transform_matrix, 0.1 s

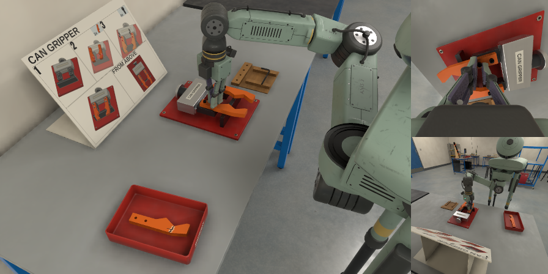R 659 -119 82, 0 0 -100, 100 -8 0, 9. Base. Camera 185 507 712, 44 -55 -71, -79 -62 -2
matrix: 0.084 0.996 0.004 0.659 0.996 -0.084 0.002 -0.119 0.003 0.004 -1.000 0.082; gripper: 0.009
base: 0.000 0.000 0.000

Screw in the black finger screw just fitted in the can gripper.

matrix: 0.581 0.814 0.001 0.655 0.814 -0.581 0.003 -0.119 0.003 -0.001 -1.000 0.082; gripper: 0.007
